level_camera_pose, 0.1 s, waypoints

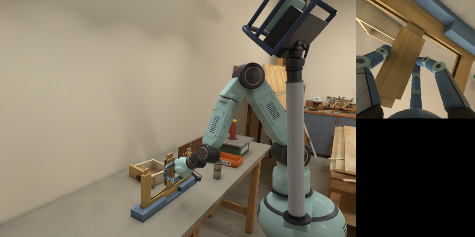R -33 489 1020, -66 60 44, -56 -1 -83, 33, tips 0 -61 146, 5 4 147, -4 4 147. Base. Camera 617, 1 21 98, 100 -3 0
R492622505434560544444499417033t500500500i500500500m500500500 B500500500

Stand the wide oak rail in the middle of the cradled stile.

R492624505434560544444498417045t500538494i465478465m535478465 B500499500
